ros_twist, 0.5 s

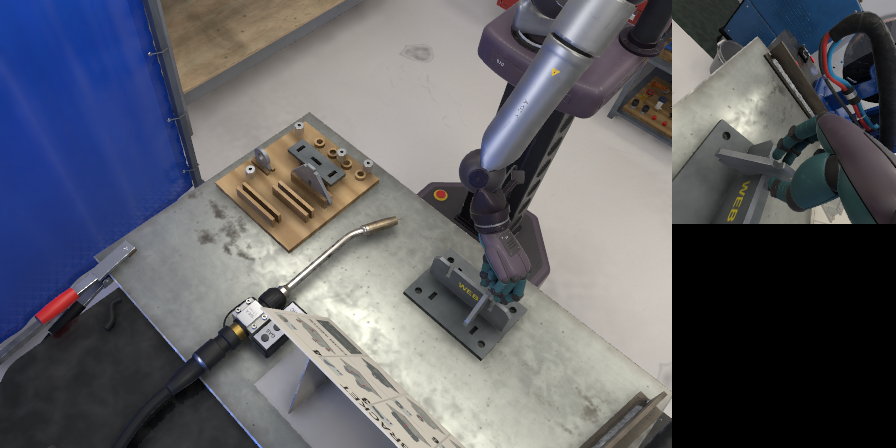R 501 249 123, 24 1 -97, 4 100 2, 19, tips 15 29 124, 24 64 126, 7 64 126, -10 40 66, -21 39 59. Base. Camera 1092 375 1072, -42 -37 -83, -70 71 3

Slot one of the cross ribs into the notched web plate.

twist: {linear: {x: -0.002, y: 0.002, z: 0.010}, angular: {x: -0.02, y: -0.08, z: 0.02}}
gripper: {position: 0.019}
thumb: {thumb_x: 0.000, thumb_y: 0.000, thumb_z: 0.000}
index: {index_x: 0.000, index_y: 0.000, index_z: 0.000}
middle: {middle_x: 0.000, middle_y: 0.000, middle_z: 0.000}
ring: {ring_x: 0.000, ring_y: 0.000, ring_z: 0.000}
little: {little_x: 0.000, little_y: 0.000, little_z: 0.000}
cmd_vel: {linear: {x: 0.000, y: 0.000}, angular: {z: 0.000}}
